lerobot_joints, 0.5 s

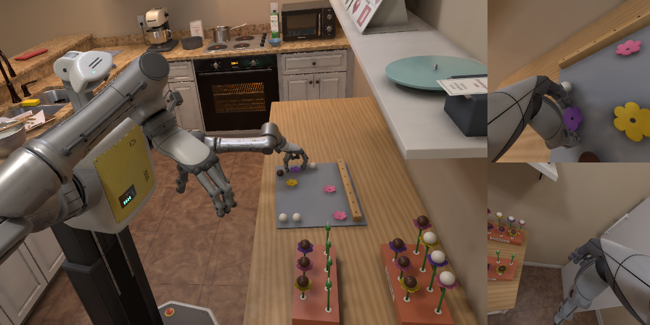R joints 111 76 -65 120 -88 103 -95, 464 -197 1348, 0 0 -100, 95 -32 0, 104, tips 9 -10 133, 25 112 135, 7 113 135, -11 113 131. L joints -9 46 10 93 29 -58 31, 464 693 825, 0 0 -100, -84 -55 0, 58, tips 13 -14 134, 26 -88 135, 7 -88 135, -11 -44 71. Torso joints 798. Base. Camera 754 -713 1776, -31 79 -53, 95 30 -11
{"right_j1.pos": 111.1, "right_j2.pos": 75.8, "right_j3.pos": -64.5, "right_j4.pos": 119.5, "right_j5.pos": -88.2, "right_j6.pos": 102.9, "right_j7.pos": -95.1, "right_grip.pos": 100, "right_thumb_x.pos": 8.8, "right_thumb_y.pos": -10.0, "right_thumb_z.pos": 133.1, "right_index_x.pos": 24.9, "right_index_y.pos": 112.3, "right_index_z.pos": 134.9, "right_middle_x.pos": 6.5, "right_middle_y.pos": 112.7, "right_middle_z.pos": 135.3, "right_ring_x.pos": -11.4, "right_ring_y.pos": 113.1, "right_ring_z.pos": 131.3, "left_j1.pos": -9.0, "left_j2.pos": 46.3, "left_j3.pos": 10.1, "left_j4.pos": 93.5, "left_j5.pos": 28.6, "left_j6.pos": -58.4, "left_j7.pos": 31.3, "left_grip.pos": 56, "left_thumb_x.pos": 12.6, "left_thumb_y.pos": -14.1, "left_thumb_z.pos": 133.8, "left_index_x.pos": 25.9, "left_index_y.pos": -87.7, "left_index_z.pos": 135.1, "left_middle_x.pos": 7.2, "left_middle_y.pos": -88.3, "left_middle_z.pos": 135.2, "left_ring_x.pos": -10.6, "left_ring_y.pos": -43.7, "left_ring_z.pos": 71.0, "t1.pos": 798.4, "forward.pos": 0.0, "left.pos": 0.0, "turn_left.pos": 0.0}

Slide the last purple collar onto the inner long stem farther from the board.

{"right_j1.pos": 111.2, "right_j2.pos": 75.7, "right_j3.pos": -64.5, "right_j4.pos": 119.5, "right_j5.pos": -88.2, "right_j6.pos": 102.9, "right_j7.pos": -95.1, "right_grip.pos": 100, "right_thumb_x.pos": 8.8, "right_thumb_y.pos": -9.9, "right_thumb_z.pos": 133.1, "right_index_x.pos": 24.9, "right_index_y.pos": 112.2, "right_index_z.pos": 134.9, "right_middle_x.pos": 6.5, "right_middle_y.pos": 112.7, "right_middle_z.pos": 135.4, "right_ring_x.pos": -11.4, "right_ring_y.pos": 113.0, "right_ring_z.pos": 131.4, "left_j1.pos": -9.1, "left_j2.pos": 46.0, "left_j3.pos": 10.0, "left_j4.pos": 93.2, "left_j5.pos": 28.3, "left_j6.pos": -57.9, "left_j7.pos": 31.3, "left_grip.pos": 45, "left_thumb_x.pos": 13.6, "left_thumb_y.pos": -20.1, "left_thumb_z.pos": 133.8, "left_index_x.pos": 25.9, "left_index_y.pos": -83.2, "left_index_z.pos": 135.0, "left_middle_x.pos": 7.2, "left_middle_y.pos": -83.6, "left_middle_z.pos": 135.0, "left_ring_x.pos": -10.6, "left_ring_y.pos": -43.9, "left_ring_z.pos": 70.5, "t1.pos": 798.4, "forward.pos": 0.0, "left.pos": 0.0, "turn_left.pos": 0.0}
